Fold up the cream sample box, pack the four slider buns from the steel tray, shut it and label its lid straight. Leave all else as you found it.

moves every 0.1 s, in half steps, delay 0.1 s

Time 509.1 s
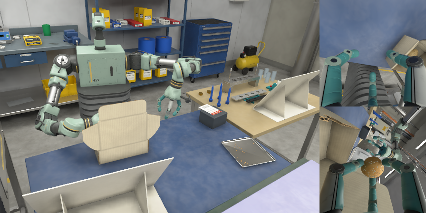C529 R465657501591501541501400500050t500468647i529516646m471516646e361680521 L517662528477597492492490401073t500545647i539478647m462478646e554620598

hold
hold
L497496503
hold
hold
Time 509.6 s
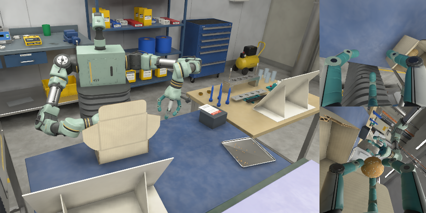C529 R465657501591501541501400500050t500468647i529516646m471516646e361680521 L517662528477597492492490401073t500545647i539478647m462478646e554620598

hold
hold
R497496503499500502500
R501496503490500518500
R503496503480500536500
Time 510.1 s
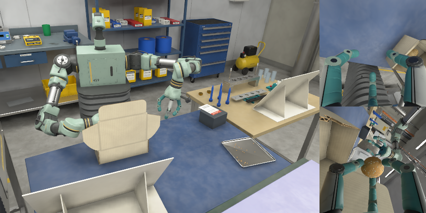C529 R465657501591501541501400501050t500468647i529516646m471516646e361679521 L517662528477597492492490401073t500545647i539478647m462478646e554620598

R505494504472500548500
R507496504470500556500
R508496502468502557500
R508496502467502559500e523388453
R510496503463502564500
